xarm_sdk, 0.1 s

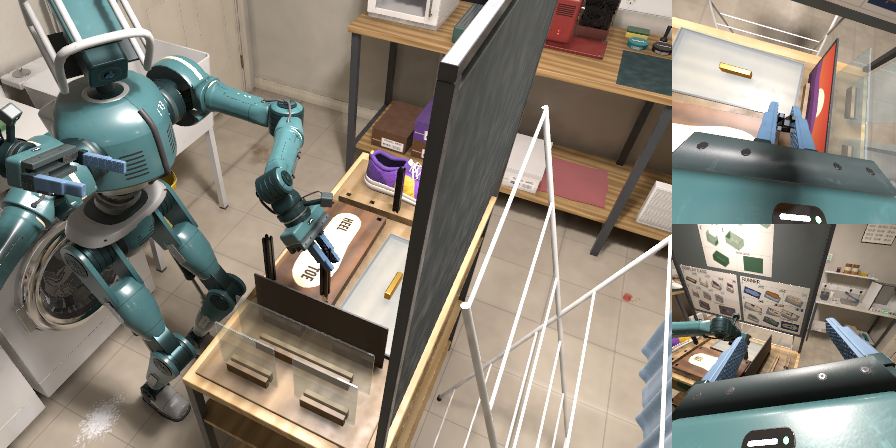R 331 -297 493, 96 27 -8, 28 -90 34, 110. L 625 -38 190, 64 0 -77, 0 -100 0, 18. Base. Camera 961 -726 1028, -31 66 -69, 89 45 2
right.set_servo_cartesian([331.3, -296.9, 492.7, 103.8, -69.5, 92.5])
right.set_gripper_position(850)
left.set_servo_cartesian([624.9, -37.7, 189.8, 179.7, -39.6, 0.2])
left.set_gripper_position(136)
base.move(0.0, 0.0, 0.0)

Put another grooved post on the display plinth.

right.set_servo_cartesian([331.2, -296.9, 492.7, 103.8, -69.5, 92.5])
left.set_servo_cartesian([624.9, -37.7, 184.8, 179.7, -39.6, 0.1])
left.set_gripper_position(10)
base.move(0.0, 0.1, 0.0)
